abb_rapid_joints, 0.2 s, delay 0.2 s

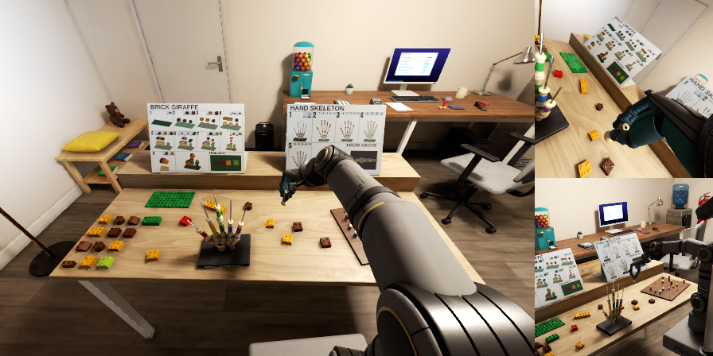R joints 14 -8 11 112 32 43 -31, 469 65 998, 1 20 -98, 97 25 6, 4, tips 13 30 105, 20 45 105, 6 49 106. Torso joints 431. Base. Camera 25 152 1415, 78 -6 -62, -7 -100 0
MoveAbsJ [13.6,-7.8,10.6,111.8,32.1,42.6,-31.5], vmax, fine, tool0;
g_MoveTo 4.4;
Set_thumb [12.9,30.0,104.9];
Set_index [20.3,44.6,105.5];
Set_middle [5.7,49.3,105.7];
Set_torso [430.8];
Set_base [0.0,0.0,0.0];

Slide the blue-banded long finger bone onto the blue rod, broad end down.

MoveAbsJ [9.2,-10.2,21.9,105.2,22.1,44.3,-9.4], vmax, fine, tool0;
g_MoveTo 0.0;
Set_thumb [12.8,35.2,103.4];
Set_index [19.2,43.4,105.1];
Set_middle [5.4,44.6,103.8];
Set_base [0.1,0.2,0.0];
